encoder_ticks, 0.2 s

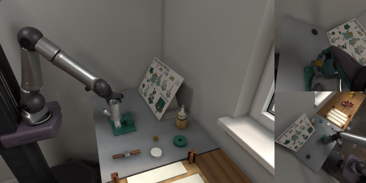R joints 27 21 11 114 49 43 -107, 472 -14 101, 0 0 -100, 60 80 0, 9, tips 8 30 124, 22 63 126, 6 45 69, -9 41 63, -22 40 57. Torso joints 613. Base. Camera 403 -882 700, 22 84 -50, 96 -28 -5
2355,2286,2168,3348,2607,2535,826,9,8,30,124,22,63,126,6,45,69,-9,41,63,-22,40,57,613,0,0,2048

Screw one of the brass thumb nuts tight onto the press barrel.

2354,2285,2168,3349,2606,2535,827,0,18,43,120,18,51,122,6,45,69,-9,41,62,-21,40,56,613,0,0,2048
